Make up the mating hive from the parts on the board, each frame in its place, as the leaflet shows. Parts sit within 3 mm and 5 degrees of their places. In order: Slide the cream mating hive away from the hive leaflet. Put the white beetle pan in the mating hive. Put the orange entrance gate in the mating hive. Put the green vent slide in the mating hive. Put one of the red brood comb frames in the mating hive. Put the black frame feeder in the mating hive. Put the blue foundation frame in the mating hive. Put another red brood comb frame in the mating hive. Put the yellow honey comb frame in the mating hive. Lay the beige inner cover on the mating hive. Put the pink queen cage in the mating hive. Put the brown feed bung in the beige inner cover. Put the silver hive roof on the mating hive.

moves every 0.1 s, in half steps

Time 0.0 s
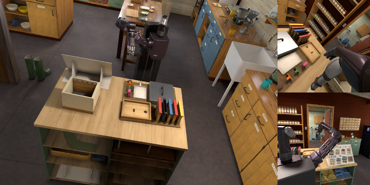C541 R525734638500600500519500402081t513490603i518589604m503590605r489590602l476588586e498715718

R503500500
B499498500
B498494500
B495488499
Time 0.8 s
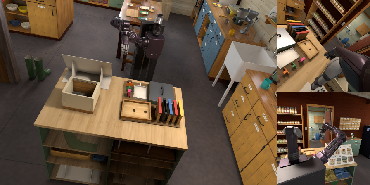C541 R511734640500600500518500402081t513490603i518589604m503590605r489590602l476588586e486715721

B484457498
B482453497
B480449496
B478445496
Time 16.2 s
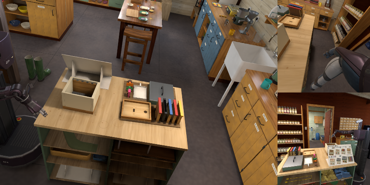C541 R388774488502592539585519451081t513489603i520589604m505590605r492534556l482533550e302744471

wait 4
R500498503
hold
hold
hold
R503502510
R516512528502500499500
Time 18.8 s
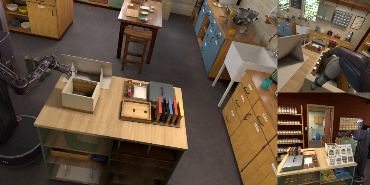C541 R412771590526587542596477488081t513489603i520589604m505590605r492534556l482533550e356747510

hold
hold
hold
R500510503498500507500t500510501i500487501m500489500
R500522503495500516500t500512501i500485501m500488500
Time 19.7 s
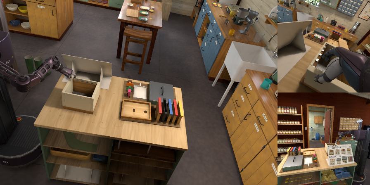C541 R412780590507593535599497489055t513507605i520574605m505574605r492534555l482533550e359745514

R498514501496500511500t500507500m500497500e505488506
Rt501517498i499490500m500491499r500500498l500500498
R497500502t500504500i500498500m500498500r500500501l500499500
Rt500495500i500501500r500500501l500500501
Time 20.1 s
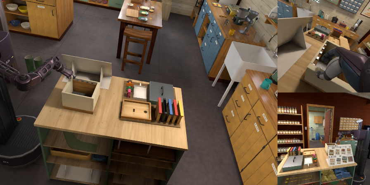C541 R412781590504594534599500489036t513518604i519566605m505568604r492534554l482533549e360743514

hold
hold
R498516501
R499532498
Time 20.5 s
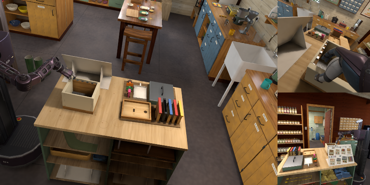C541 R411783590504594534599500489049t513508604i520570605m505570605r492534556l482533550e360744515

R500542497
R499540498
R498538501
R497532502
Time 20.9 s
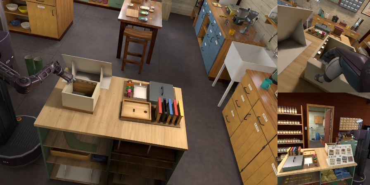C541 R412791589504594534599500489049t513508604i520570605m505570605r492534556l482533550e358749514

R498520504
hold
hold
Rt500505500i500495500m500495500
hold
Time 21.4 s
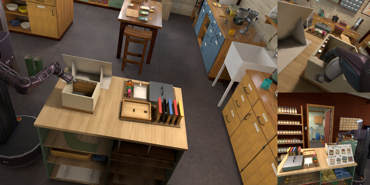C541 R412793589504594534599500489048t513509604i520569605m505570605r492534556l482533550e358750515

Rt500505500i500495500m500495500
Rt500504500i500495500m500495500
Rt500504500i500495500m500495500
Rt500504500i500495500m500495500
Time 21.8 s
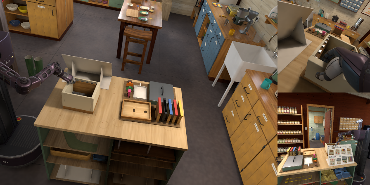C541 R412793589504594534599500489035t513515605i520562605m505563605r492534556l482533550e358750515

Rt500504500i500495500m500495500
Rt500504500i500495500m500495500
Rt500504500i500495500m500495500
Rt500504500i500495500m500495500
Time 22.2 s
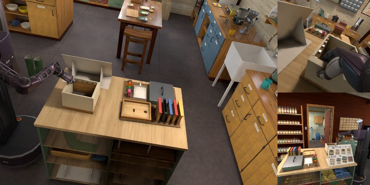C541 R412793589504594534599500489025t513519605i520556605m505557605r492534556l482533550e358750515

Rt500505500i500495500m500495500
Rt500505500i500495500m500495500
Rt499505500i501500500m500495500
Rt500505499i500497499m500497499
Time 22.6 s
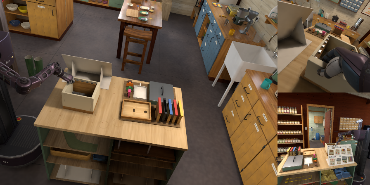C541 R412793589504594534599500489017t513523605i520553606m505553606r492534556l482533550e358750515

R497500502t501517494i499491497m500493496r500500498l500500498
Rt503527489i497486495m499487493
Rt503529487i497484494m499486493r500500497l501500498
Rt503529487i497484494m499485493l501500498
Rr500500498
Rr500500498l500500498
Rr500500498l500500498
hold
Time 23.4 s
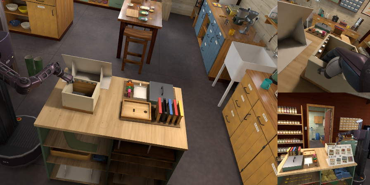C541 R412793589504594534599500489014t513525604i519552605m505552605r492533551l482533546e358750515

R496500498i499483493r500500498l500500498
R494500492501496502500
R489500486501490502500
R483498478500486500500r500501498l500501499
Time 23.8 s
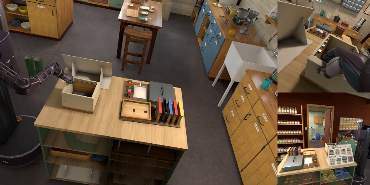C541 R411793588502594535600500493014t515525604i523552605m505552605r492533549l482533544e357750513

R479498470500484500500e485484464
R480498468500482500500e482482461
R480498465498480501500e479484460
R482498461498478501500
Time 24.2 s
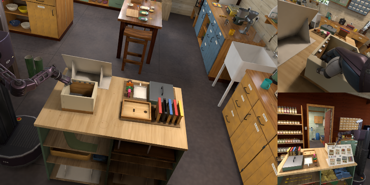C541 R408793583499594535600500504014t516525604i523552605m505551605r492534548l482534544e354748506

R482498458500476500500t499529487r500501499l500501499
R483498455500474500500
R483498452500474500500
R485498451500474500500
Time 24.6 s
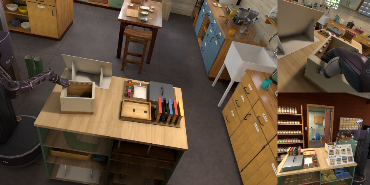C541 R404793574492594534597500523014t517525604i523552605m505551605r492535547l482535543e349745498

R488498451500474500500
R490498455500476500500
R492498458499478498500
R494498459499478498500
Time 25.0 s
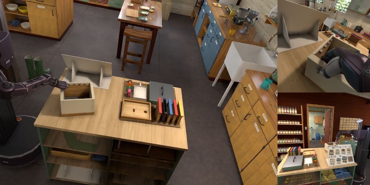C541 R402793567487594532593500537014t517525604i523552605m505550605r492535547l482535543e344743492

R495498461500478500500t497530486i494482493m499488494r499501500
R496498465498482501500
R498498468498484501500
R499498473499486498500
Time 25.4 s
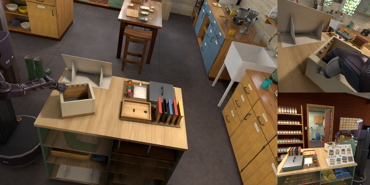C541 R401793560482594530587500550014t516525604i518552606m504550605r491536547l481535543e341742489

R500498480499490498500t497529487i499482493
R501498489
hold
R500498497500500500500t495530486
hold
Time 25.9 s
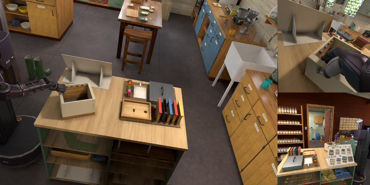C541 R401793558482594530585500552014t517525604i522552606m504550605r491536547l481535543e340742488

R500498497500498500500
R500498490500494500500
R500498480500490500500
R499498470499486498500e492498493
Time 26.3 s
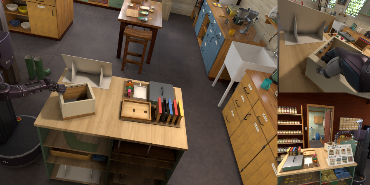C541 R401793557481594530584500554014t517525604i522552606m504550605r491536547l481535543e340743488

R501498462499484498500t493530486i495482492e491496492
R502498453498482501500
R503498449498480501500
R507498447500478500500
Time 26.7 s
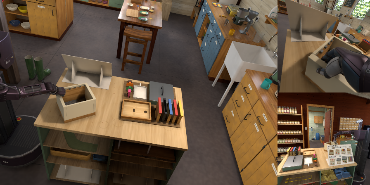C541 R401793548477594526576500565014t516525604i520552605m504550605r491536547l481535543e338743487

R510498444499476498500
R511498446499476498500
R513498449499478498500
R514498456500480500500
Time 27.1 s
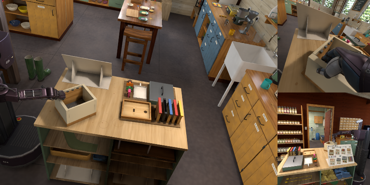C541 R402793537474594523565500576014t515525604i520552605m504550605r491536547l481535543e338745487

R515498461500482500500t493529486
R514498466499484498500
R512498473499486498500
R509498483
